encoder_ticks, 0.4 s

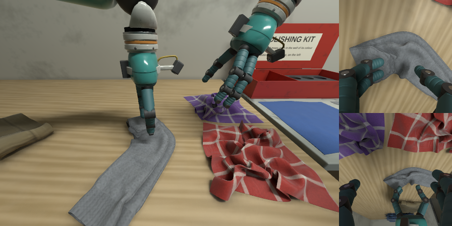R joints 62 49 -39 96 90 -84 -129, 484 -110 948, -1 48 -88, -100 0 1, 125, tips 0 -72 146, 12 71 146, -12 71 147. L joints 87 38 -78 93 -92 83 -93, 442 52 881, -5 0 -100, -97 -25 5, 53, tips 0 42 146, 12 -28 147, -12 -28 146. Torso joints 480. Base. Head 0 33. Camera 197 0 1055, 84 0 -54, 0 -100 0
2752,2608,1603,3139,3069,1089,580,125,0,-72,146,12,71,146,-12,71,147,3037,2480,1161,3108,996,2995,989,53,0,42,146,12,-28,147,-12,-28,146,480,0,0,2048,2048,2423

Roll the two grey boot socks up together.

2752,2608,1602,3139,3069,1090,579,125,0,-72,145,12,71,147,-12,70,147,3047,2498,1137,3175,923,2977,1107,42,0,33,145,12,-26,146,-12,-26,146,480,0,0,2048,2048,2423
